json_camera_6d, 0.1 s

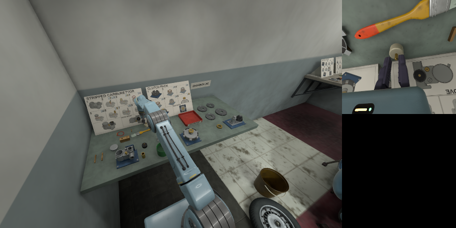R -216 65 945, 0 80 60, -92 24 -31, 17. Camera 1468, 0 -80 -60
{"arm": {"position": [-0.216, 0.065, 0.945], "rotation": [0.391, 0.555, -0.734, -0.920, 0.236, -0.312], "gripper": 0.017}}

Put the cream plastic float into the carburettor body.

{"arm": {"position": [-0.216, 0.067, 0.948], "rotation": [0.390, 0.556, -0.734, -0.921, 0.236, -0.311], "gripper": 0.017}}
